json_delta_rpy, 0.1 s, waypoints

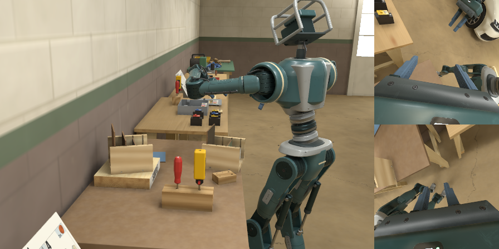R 417 -229 198, 11 45 -89, 56 -77 -31, 36. L 500 44 291, -15 -72 -68, -96 -5 27, 90. Base. Camera -998 1585 680, 73 -64 -25, -65 -76 1

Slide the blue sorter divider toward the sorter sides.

{"right": {"position": {"x": -29.9, "y": 47.3, "z": -38.1}, "rotation": {"roll": 20.2, "pitch": 8.7, "yaw": -9.3}}, "left": {"position": {"x": 6.4, "y": 67.9, "z": -31.8}, "rotation": {"roll": 16.7, "pitch": 12.5, "yaw": 13.6}}}
